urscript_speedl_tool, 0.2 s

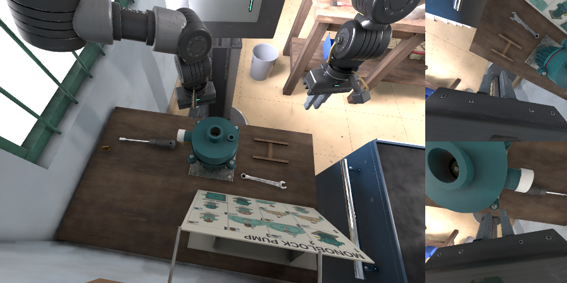R -43 567 386, 0 100 0, -97 0 -24, 18. L 298 477 361, 0 100 0, -99 0 -12, 18. Base. Camera 758, 1 89 45, 100 -1 0

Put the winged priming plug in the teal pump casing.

speedl(in_tool([0.060, 0.033, -0.110, 0.00, 0.00, 0.34]), a=5) # right
rq_move(201) # right
speedl(in_tool([0.000, 0.000, 0.000, 0.00, 0.00, 0.00]), a=5) # left
rq_move(213) # left
set_base([0.000, 0.000, 0.00])
